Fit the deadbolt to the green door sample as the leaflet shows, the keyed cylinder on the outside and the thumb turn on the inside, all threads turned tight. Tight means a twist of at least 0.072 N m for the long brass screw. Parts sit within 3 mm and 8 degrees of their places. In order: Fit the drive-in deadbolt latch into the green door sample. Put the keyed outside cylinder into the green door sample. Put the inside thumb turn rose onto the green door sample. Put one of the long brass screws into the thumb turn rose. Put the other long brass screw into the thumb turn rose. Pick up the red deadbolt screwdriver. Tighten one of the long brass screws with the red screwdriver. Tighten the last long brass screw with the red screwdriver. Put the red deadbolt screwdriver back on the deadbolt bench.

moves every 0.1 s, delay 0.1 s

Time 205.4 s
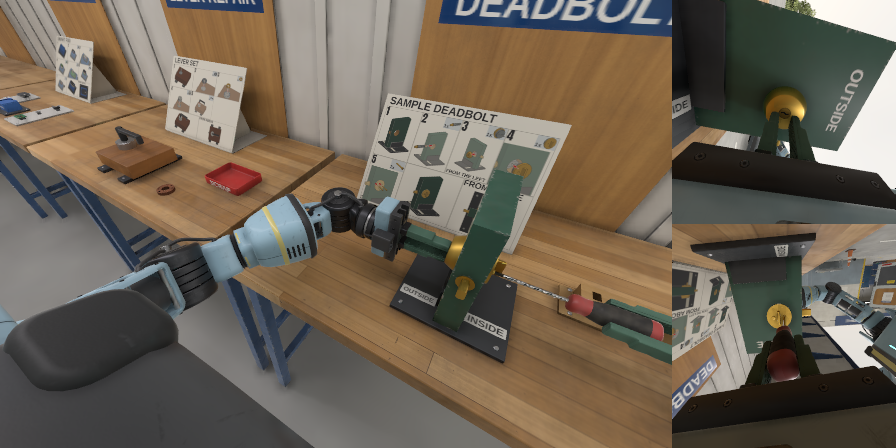C541 R593588303416502554446505416029e606604206 L548588335584501446500400499015e436593324

R499501503452501530500
R502501500470501518500
R506501498e502499498
R507501497498501501500
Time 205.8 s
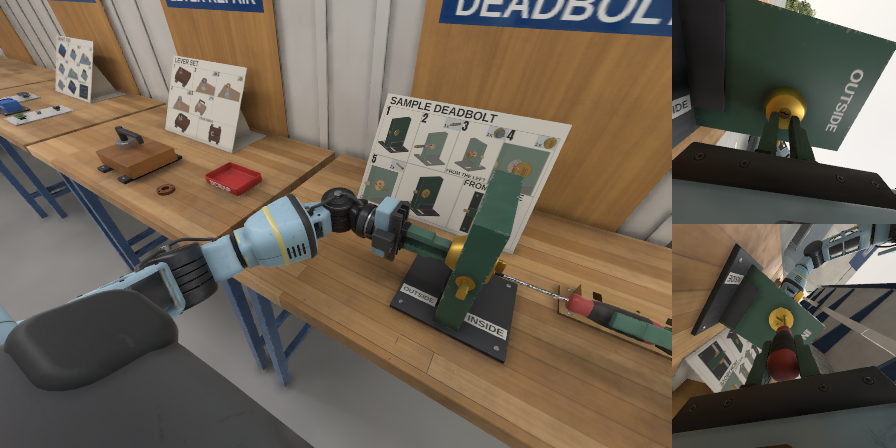C541 R594589303415502553459435436029e610600204 L548588334584500446500400499015e436593324

R506501498503501498500
R503500499521500487500
R501501499539500475500
R501501499548500470500
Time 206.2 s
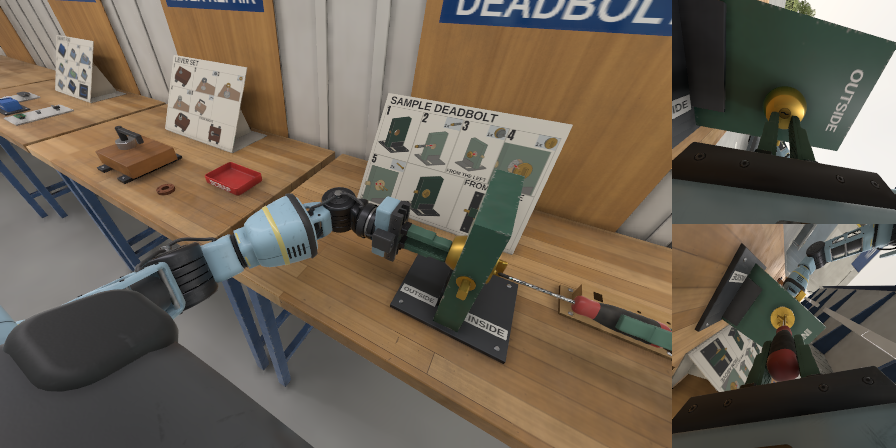C541 R595589303416503554451456425029e608601204 L548588334584500446500400499015e436593324

R501500499550500469500e488510505
R501499499551500468500
R501500499550500468500
R501501499550500469500
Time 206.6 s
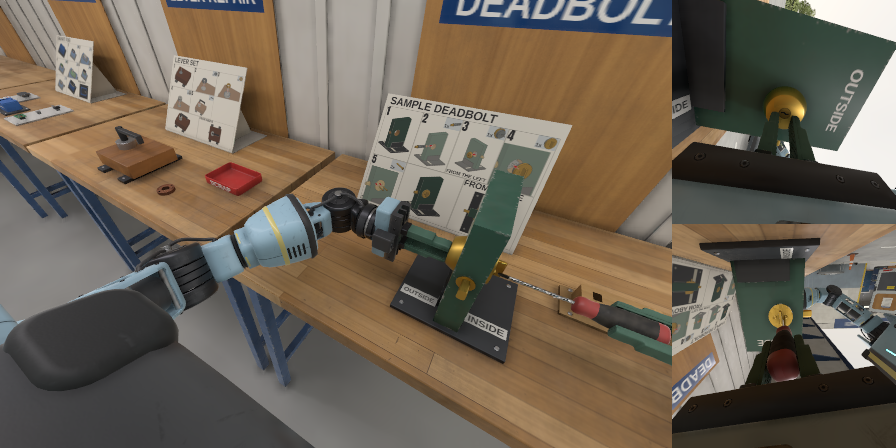C541 R595589303417502555448531420029e605605206 L548588335584501446500400499015e436593324

R501500500550500469500e487510507
R501500500550500468500
R501500500550500469500
R501500499551500469500
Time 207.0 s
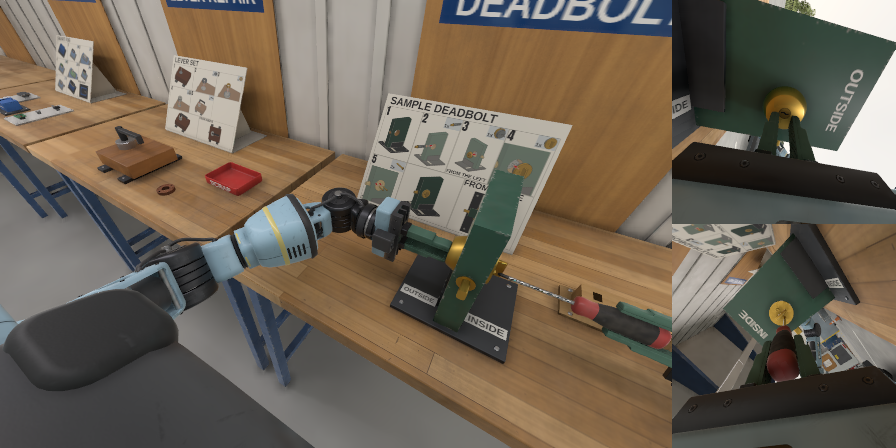C541 R595589303417501556481593470029e600608208 L548588334584500446500400499015e436593324

R500500499550500469500e489507508
R500500499550500469500
R501500500550500469500
R502500500551501468500
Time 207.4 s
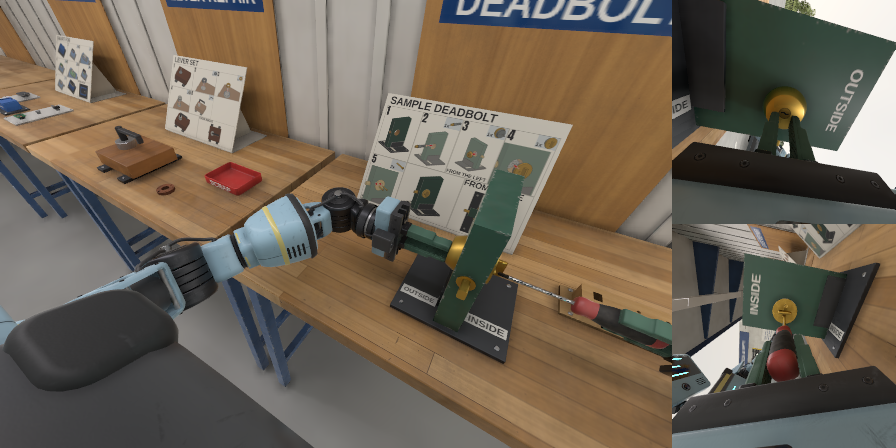C541 R595589302417498556527587542029e596611211 L548588334584500446500400499015e436593324

R501500499551500468500e492502509
R501500499551500469500
R501500500550500469500
R501501499550500469500
